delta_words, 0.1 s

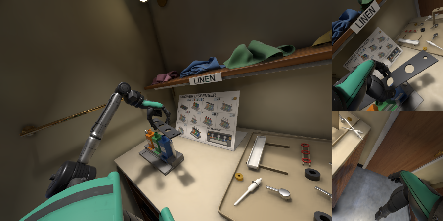R 372 348 -166, 0 100 0, 91 0 41, 96, tips 15 -12 123, 21 106 124, 4 106 125, -13 107 122, -28 104 102. L -82 209 536, 1 100 0, -92 1 -40, 43, tips 15 -17 124, 24 -75 125, 6 -75 125, -10 -43 56, -22 -42 51. Base. Head 67 9. Camera 442, -8 27 96, 96 27 0

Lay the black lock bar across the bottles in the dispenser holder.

R down 1 tipaway 0 L left 22 up 4 away 57 ccw 7 tipleft 1 close 15t502480496i499510498m500509498r500500500l501501501 B500500500 E500500
